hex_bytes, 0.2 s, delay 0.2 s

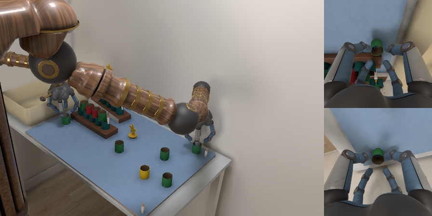R 246 929 1307, 7 100 4, 19 -6 98, 55, tips 0 -38 179, 38 0 179, 0 37 179, -37 0 178. L -473 928 1505, 4 98 17, -99 6 -12, 56, tips 0 38 179, 37 0 178, 0 -38 179, -38 0 179. Base. Camera 1021, 3 50 86, 100 -7 0

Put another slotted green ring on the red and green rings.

7FE7F88B5800800800BD18008337FF7CF8008068007EF80E80F80080E800800800800800800B6E800800800800800800800800800800800800800800800
